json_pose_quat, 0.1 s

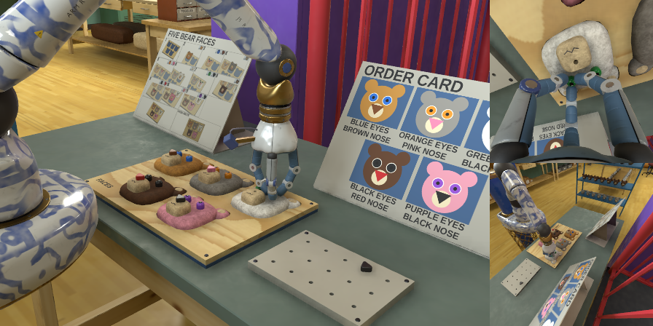R 518 -178 51, 0 -1 -100, 80 60 0, 11, tips 0 -14 146, 12 7 146, -12 7 146. Base. Camera -158 -793 488, 64 66 -38, 72 -69 0
{"arm": {"position": [0.518, -0.178, 0.051], "rotation": [0.003, 0.448, 0.894, -0.002], "gripper": 0.011, "thumb": [0.000, -0.014, 0.146], "index": [0.012, 0.007, 0.146], "middle": [-0.012, 0.007, 0.146]}, "base": [0.000, 0.000, 0.000]}

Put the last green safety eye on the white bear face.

{"arm": {"gripper": 0.013, "thumb": [0.000, -0.015, 0.146], "index": [0.013, 0.007, 0.146], "middle": [-0.013, 0.007, 0.146]}}
